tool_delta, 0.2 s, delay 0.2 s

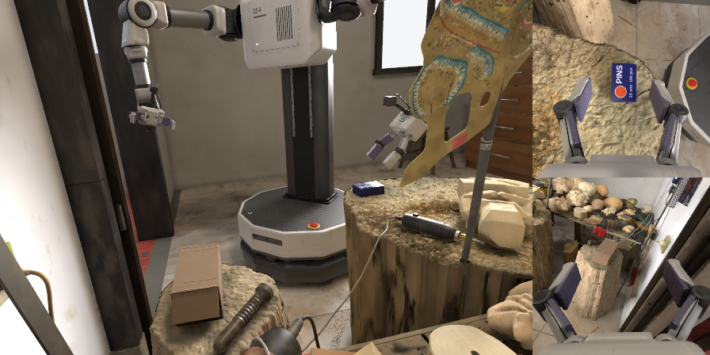R -332 78 895, 38 9 -92, -87 -29 -39, 96. L 286 208 791, -68 72 -11, -19 -3 98, 70. Camera 383, -2 29 96, 100 7 0

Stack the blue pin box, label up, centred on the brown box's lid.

R499501500500500500500 L485505495503502502500
